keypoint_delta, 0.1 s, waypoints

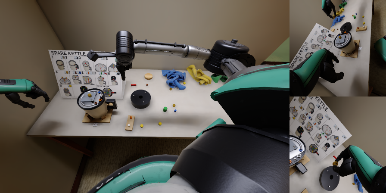R -100 337 406, 1 100 0, -30 0 96, 5, tips 16 32 124, 16 59 126, 7 45 63, -10 42 56, -22 42 51. L -447 370 257, -1 100 0, -75 0 -66, 22, tips 15 -21 124, 15 -73 125, 6 -43 74, -10 -40 66, -21 -39 60. Base. Head -32 48. Camera 568, 2 77 63, 100 -3 0

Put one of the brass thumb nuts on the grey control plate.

R447496480496501502499501493t502510497i502490496m500500500r500500500l501499500 L500499499498501498504501504t500500500i500501500m500500500r500500499l500499499 B500500500 E503499
